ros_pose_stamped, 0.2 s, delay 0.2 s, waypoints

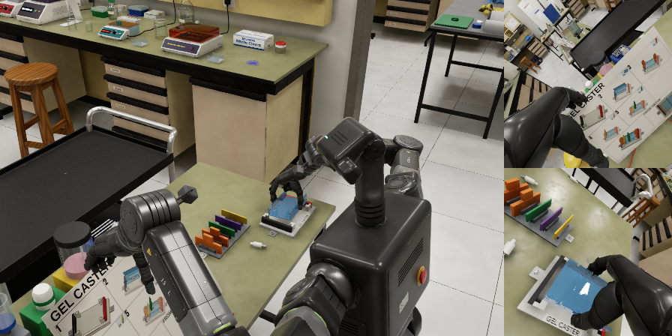R 422 -254 60, -13 6 -99, 99 11 -12, 73, tips 15 3 125, 24 91 125, 7 91 125, -10 42 56, -22 41 51. L 339 437 334, 0 0 -100, -100 0 0, 96, tips 15 12 123, 21 -106 124, 4 -106 125, -13 -107 122, -28 -104 102. Base. Camera -233 829 975, 50 -68 -53, -80 -60 1
right_pose: {position: {x: 0.4224, y: -0.2539, z: 0.0596}, orientation: {x: -0.666, y: -0.742, z: 0.022, w: 0.067}}
right_gripper: {position: 0.0729}
right_thumb: {thumb_x: 0.0153, thumb_y: 0.0030, thumb_z: 0.1245}
right_index: {index_x: 0.0240, index_y: 0.0908, index_z: 0.1253}
right_middle: {middle_x: 0.0066, middle_y: 0.0909, middle_z: 0.1250}
right_ring: {ring_x: -0.0104, ring_y: 0.0421, ring_z: 0.0559}
right_little: {little_x: -0.0219, little_y: 0.0415, little_z: 0.0511}
left_pose: {position: {x: 0.3390, y: 0.4369, z: 0.3344}, orientation: {x: 0.708, y: -0.706, z: 0.001, w: 0.000}}
left_gripper: {position: 0.0960}
left_thumb: {thumb_x: 0.0150, thumb_y: 0.0120, thumb_z: 0.1231}
left_index: {index_x: 0.0211, index_y: -0.1056, index_z: 0.1242}
left_middle: {middle_x: 0.0040, middle_y: -0.1062, middle_z: 0.1253}
left_ring: {ring_x: -0.0126, ring_y: -0.1069, ring_z: 0.1215}
left_little: {little_x: -0.0281, little_y: -0.1044, little_z: 0.1022}
base: {forward: 0.0000, left: 0.0000, turn_left: 0.000}

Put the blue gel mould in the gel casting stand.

right_pose: {position: {x: 0.4248, y: -0.2539, z: 0.0503}, orientation: {x: -0.665, y: -0.744, z: 0.015, w: 0.068}}
right_gripper: {position: 0.0584}
right_thumb: {thumb_x: 0.0162, thumb_y: 0.0221, thumb_z: 0.1244}
right_index: {index_x: 0.0232, index_y: 0.0829, index_z: 0.1256}
right_middle: {middle_x: 0.0063, middle_y: 0.0816, middle_z: 0.1243}
right_ring: {ring_x: -0.0097, ring_y: 0.0413, ring_z: 0.0568}
right_little: {little_x: -0.0214, little_y: 0.0414, little_z: 0.0511}
left_pose: {position: {x: 0.3390, y: 0.4368, z: 0.3344}, orientation: {x: 0.708, y: -0.707, z: 0.001, w: 0.000}}
base: {forward: -0.0002, left: 0.0007, turn_left: 0.000}
